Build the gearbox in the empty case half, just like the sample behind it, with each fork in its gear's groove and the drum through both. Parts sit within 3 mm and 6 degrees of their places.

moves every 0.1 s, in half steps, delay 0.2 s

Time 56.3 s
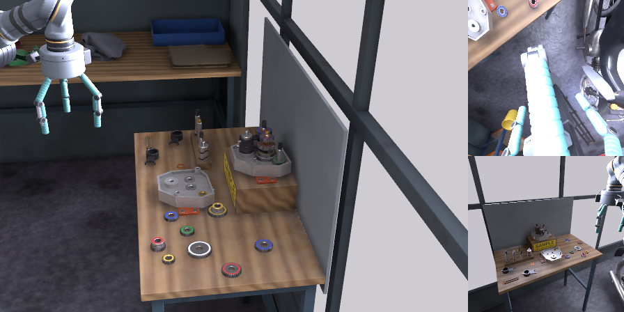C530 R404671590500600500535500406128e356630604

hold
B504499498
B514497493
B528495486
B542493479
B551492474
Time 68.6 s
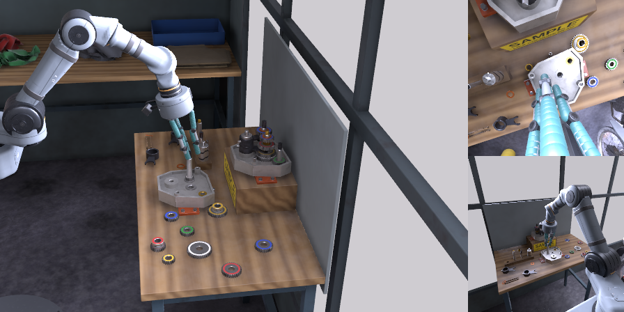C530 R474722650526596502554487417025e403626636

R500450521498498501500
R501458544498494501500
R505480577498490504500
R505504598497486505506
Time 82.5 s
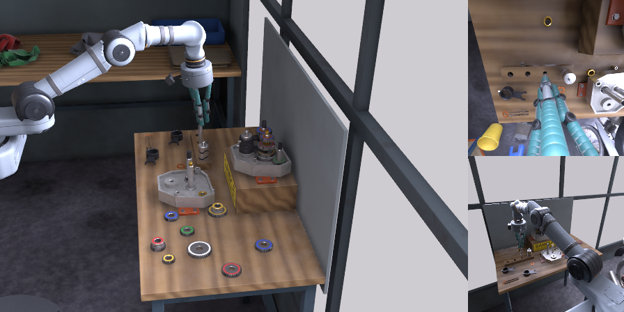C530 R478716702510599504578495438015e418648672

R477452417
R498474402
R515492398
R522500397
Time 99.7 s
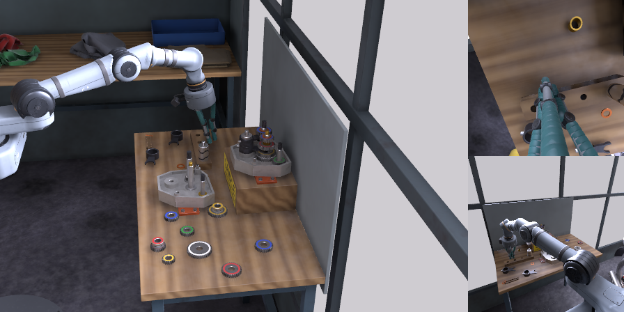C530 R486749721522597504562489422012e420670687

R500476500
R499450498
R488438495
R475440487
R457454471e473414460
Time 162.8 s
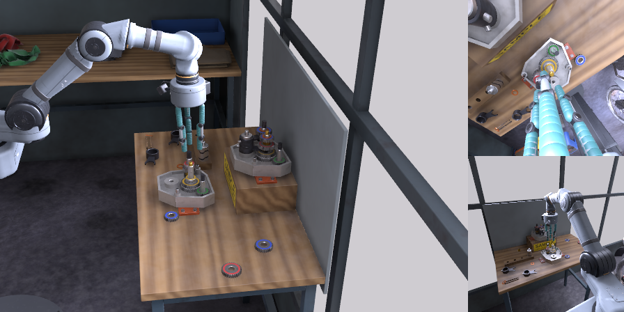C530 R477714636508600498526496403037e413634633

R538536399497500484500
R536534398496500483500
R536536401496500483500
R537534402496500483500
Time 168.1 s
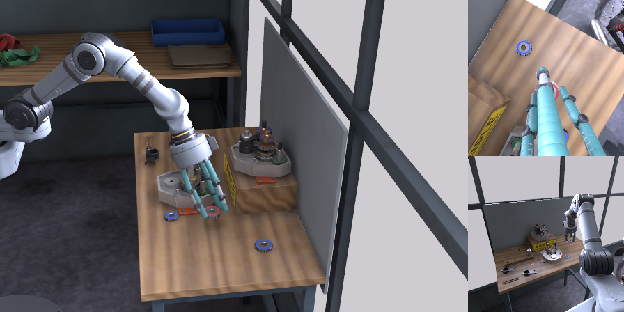C530 R492728596537588469477476406055e414635624

R465462591500528500500
R465462591497528500500
R463462589497528500500
R463464589496526498500
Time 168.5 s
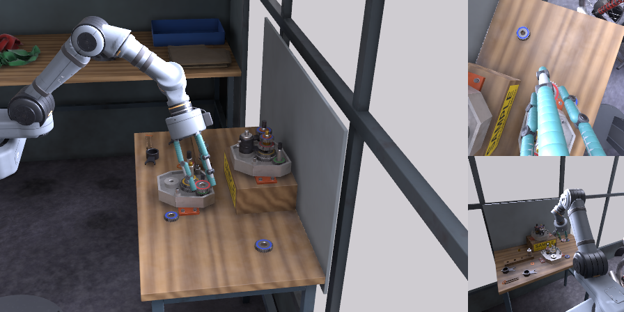C530 R485721613531587462461476411055e409630640

R465466588496526498500
R470472576496522498500
R477484559499518498500
R484502537499512498500
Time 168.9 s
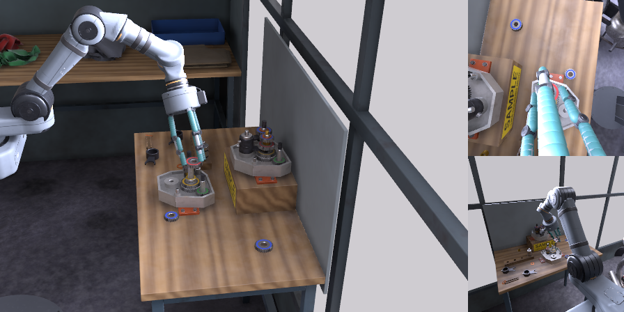C530 R477713633524586455443474422055e406628655

R493516519
R498518507
R498512501
hold
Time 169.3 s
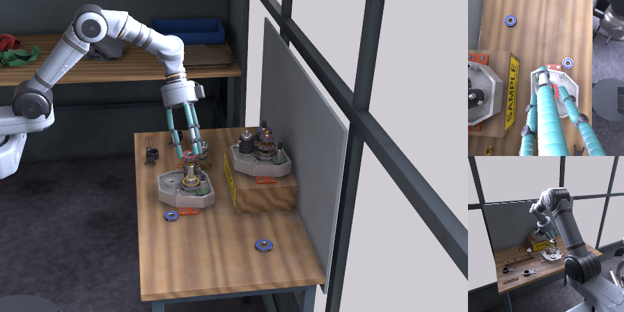C530 R475716636523585453440474424055e406629659

hold
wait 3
R502504499
R503512500497500500500
R503520500
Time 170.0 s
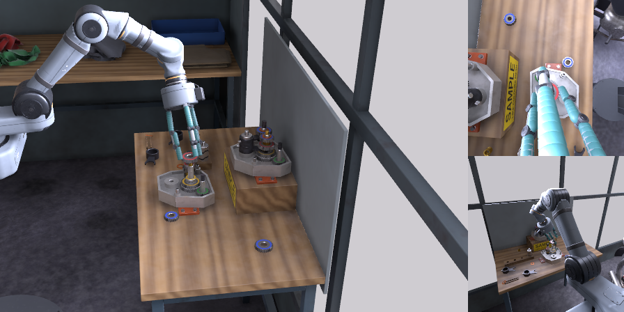C530 R475717636523585453441474424055e406630659

R501526502
R499534498
R499538498
R498542501
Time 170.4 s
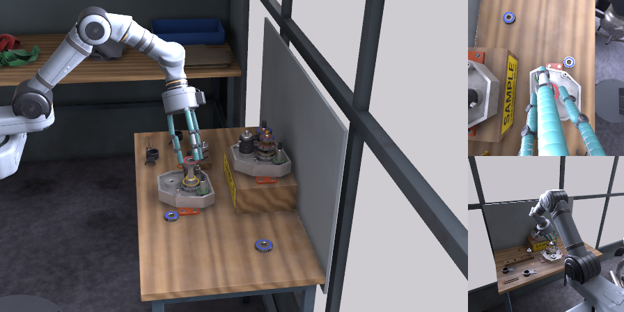C530 R476722636523585452440473424055e409632660

R498544501
R500534500
R500518500
R498506501
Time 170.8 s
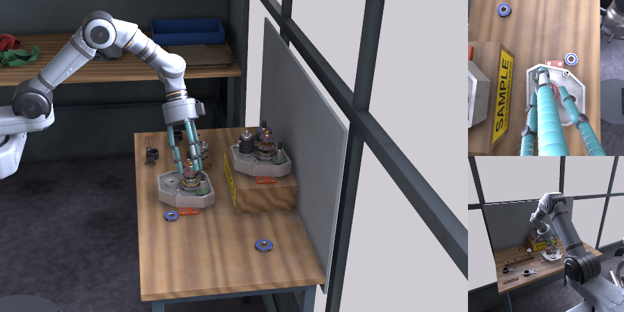C530 R476731636523585452440473424055e412635661

hold
hold
hold
R500502500501500502510
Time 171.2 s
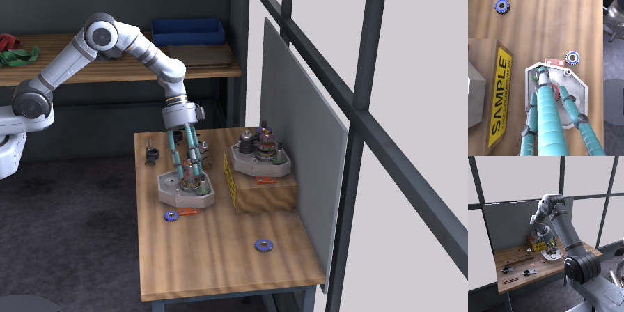C530 R476732636523585452440473424055e412635661

R500502500501500502508
hold
hold
R500486500
R500464500
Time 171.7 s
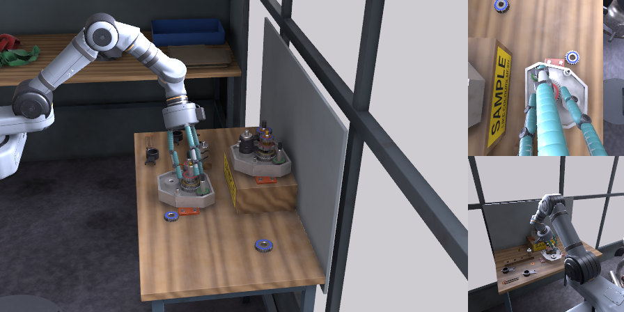C530 R476733636523585453441473424063e412636661

R503438503
R505416506500496500500
R511418519501490502500
R520442536504482505500
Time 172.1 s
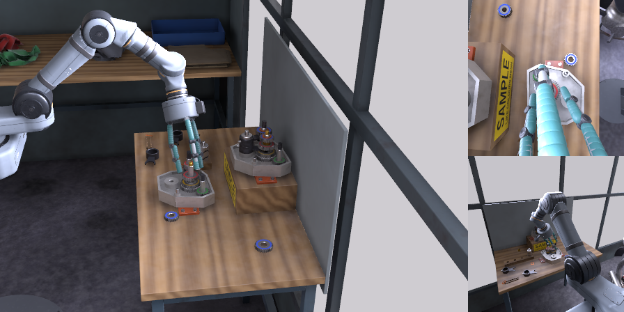C530 R476723637523585453441474424063e408631660

R529472552505474506500
R535498559505470506500
R536512564505468506477
R536516564504466505500
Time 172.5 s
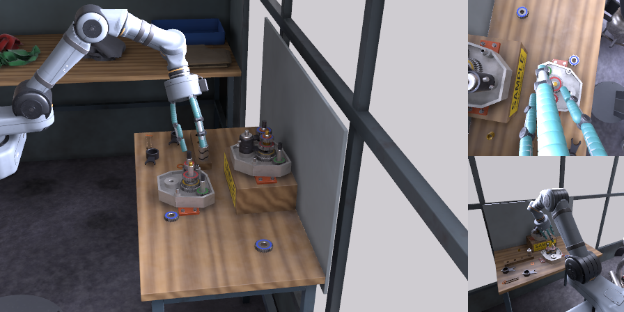C530 R482712647528588461457475413063e407631661

R536514564504466502500
R536514564506466500500
R536514564506466500500
R535514562504466502500
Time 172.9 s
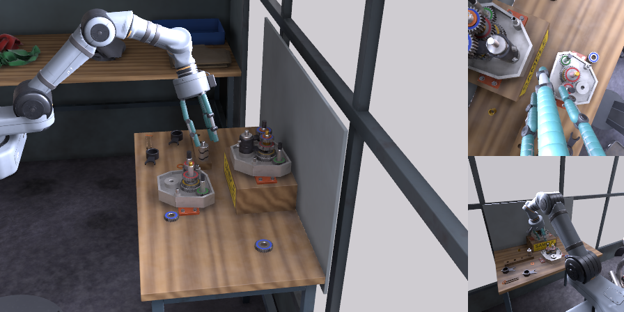C530 R490716661534590471481476405042e411635664

R535514562503466500500
R536514561503466497500
R535514562503466497500
R535512562502466496500
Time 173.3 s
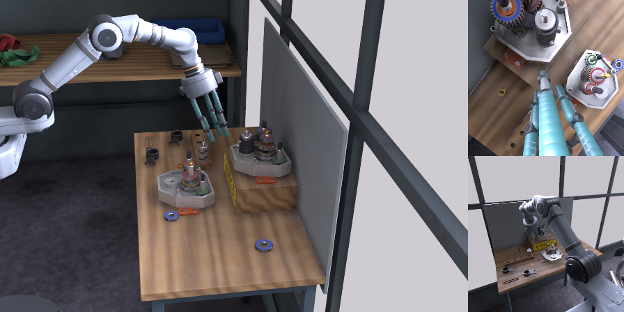C530 R497719675539590482506478403040e414640667

R536512564502468493500
R536514564502468493500
R536514564500466494500
R535514562499466493500
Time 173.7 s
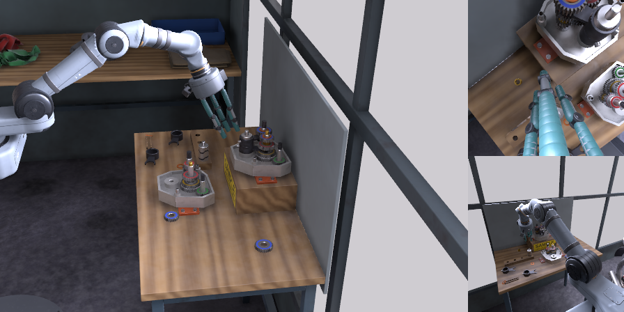C530 R504721687545589492526478406040e418647671

R534524561501468492500
R534542558501470492500
R528560545499478493500
R516574528500486494500
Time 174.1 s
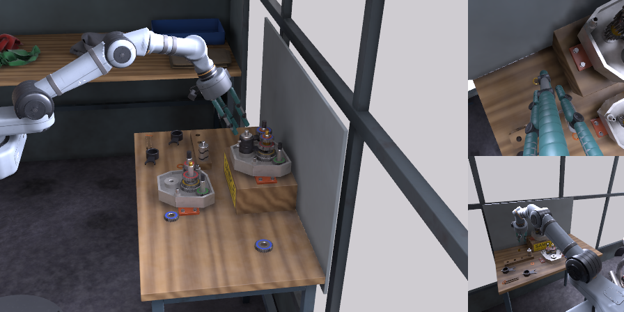C530 R511726700549587503548476415040e422657674

R507570515502492496500
R503550503
R502530499
R500518500
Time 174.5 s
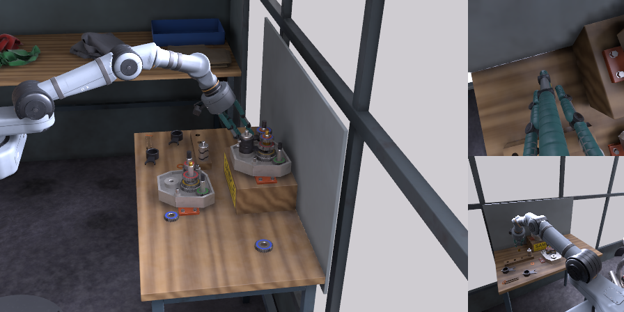C530 R515740705552585508555474420040e424665676

R500510500
hold
hold
hold
